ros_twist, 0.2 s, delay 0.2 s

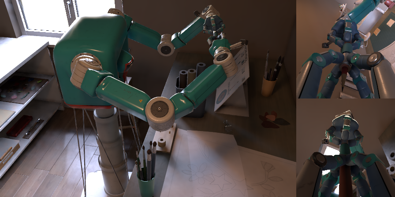R 532 -43 544, -1 100 0, -34 -1 -94, 6, tips 0 -7 120, 6 0 120, 0 13 124, -15 0 124. L 530 33 547, -1 -100 0, -96 1 -27, 11, tips 0 12 122, 12 0 122, 0 -12 123, -12 0 122. Base. Camera 352 -1133 1031, -9 81 -59, 100 8 -4

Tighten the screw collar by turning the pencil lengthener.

right_twist: {linear: {x: 0.000, y: 0.000, z: 0.000}, angular: {x: 0.00, y: 0.00, z: 0.00}}
right_gripper: {position: 0.006}
right_thumb: {thumb_x: 0.000, thumb_y: -0.046, thumb_z: 0.023}
right_index: {index_x: 0.066, index_y: -0.008, index_z: 0.038}
right_middle: {middle_x: 0.003, middle_y: 0.108, middle_z: 0.063}
right_ring: {ring_x: -0.107, ring_y: -0.008, ring_z: 0.061}
left_twist: {linear: {x: 0.000, y: 0.000, z: 0.000}, angular: {x: 0.00, y: 0.00, z: 0.00}}
left_gripper: {position: 0.000}
left_thumb: {thumb_x: 0.000, thumb_y: 0.000, thumb_z: 0.000}
left_index: {index_x: 0.000, index_y: 0.000, index_z: 0.000}
left_middle: {middle_x: 0.000, middle_y: 0.000, middle_z: 0.000}
left_ring: {ring_x: 0.000, ring_y: 0.000, ring_z: 0.000}
cmd_vel: {linear: {x: 0.000, y: 0.000}, angular: {z: 0.00}}
